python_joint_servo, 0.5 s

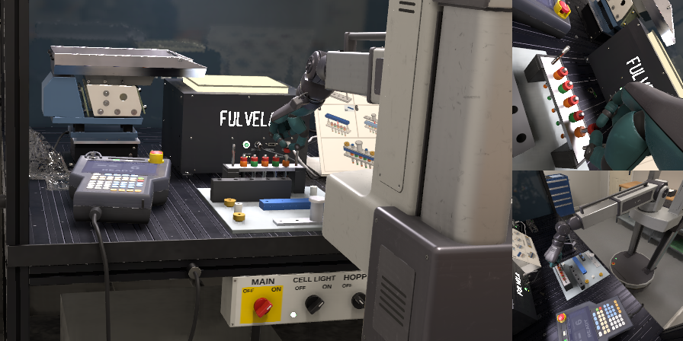R joints 2 84 223 13 -48 -42, 857 12 104, 10 -18 -98, 87 50 -1, 0, tips 18 36 104, 19 58 104, 7 32 70, -8 29 65, -17 31 57. Torso joints 673. Base. Camera -930 640 509, 93 -29 -23, -28 -96 6
arm.servo_j([0.029, 1.473, 0.223, 0.235, -0.839, -0.725])
arm.gripper.move(0.000)
arm.move_thumb(0.018, 0.036, 0.104)
arm.move_index(0.019, 0.058, 0.104)
arm.move_middle(0.007, 0.032, 0.070)
arm.move_ring(-0.008, 0.029, 0.065)
arm.move_little(-0.017, 0.031, 0.057)
torso.move(0.673)
base.move(0.000, 0.000, 0.000)

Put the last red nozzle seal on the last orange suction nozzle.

arm.servo_j([0.029, 1.463, 0.225, 0.237, -0.829, -0.728])
arm.move_thumb(0.017, 0.040, 0.101)
arm.move_index(0.020, 0.051, 0.100)
arm.move_middle(0.007, 0.032, 0.071)
arm.move_ring(-0.009, 0.029, 0.063)
arm.move_little(-0.016, 0.030, 0.057)
